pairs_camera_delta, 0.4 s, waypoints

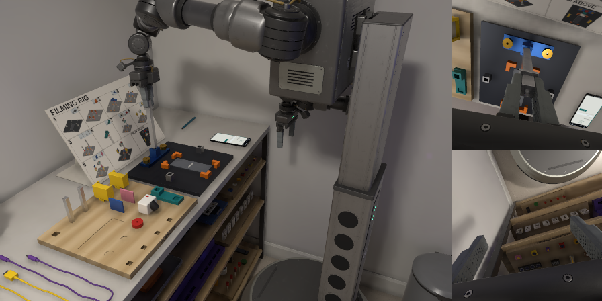R 247 -47 1493, 2 88 48, -51 42 -75, 110. L -279 -170 1310, 6 93 37, 42 -36 83, 15. Base. Camera 703, -2 -88 -48

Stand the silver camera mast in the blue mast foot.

R: position x=+0 y=+0 z=+0 | L: position x=+1 y=+4 z=-2 rotation rx=+3.0 ry=-0.5 rz=+0.6 grip=-15 | base forward=+0 left=+0 turn_left=+0.0
